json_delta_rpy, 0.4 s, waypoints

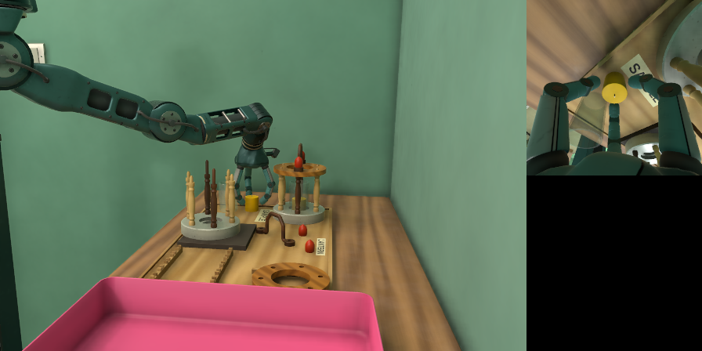R 360 548 45, -1 0 -100, 54 -84 -1, 49, tips 0 -33 152, 29 16 153, -28 16 152. Base. Camera 849 -670 387, -34 92 -21, 94 35 1

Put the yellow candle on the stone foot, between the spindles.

{"arm": {"position": {"x": 0.2, "y": 0.1, "z": 0.1}, "rotation": {"roll": -0.3, "pitch": -0.9, "yaw": 0.0}, "grip": 0.27, "thumb": {"thumb_x": 0.0, "thumb_y": 4.0, "thumb_z": 0.0}, "index": {"index_x": -4.0, "index_y": -3.0, "index_z": 0.0}, "middle": {"middle_x": 4.0, "middle_y": -2.0, "middle_z": 0.0}}, "base": {"forward": -0.5, "left": 0.0, "turn_left": 0.0}}
